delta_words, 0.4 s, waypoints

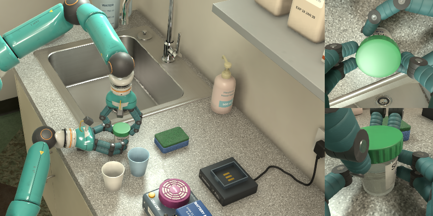R -71 1076 1159, 94 21 28, 28 -1 -96, 44, tips 0 -33 146, 12 28 146, -12 28 146. L -69 1036 1162, 1 100 0, -100 1 4, 51, tips 0 35 145, 12 -33 146, -12 -34 146. Camera 2015, 3 63 77, 100 -5 0

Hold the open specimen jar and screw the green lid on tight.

R left 6 up 2 near 1 tipaway 0 open 24t500489500i500513501m500513501 L up 7 ccw 1 open 18t500509500i500490500m500492500
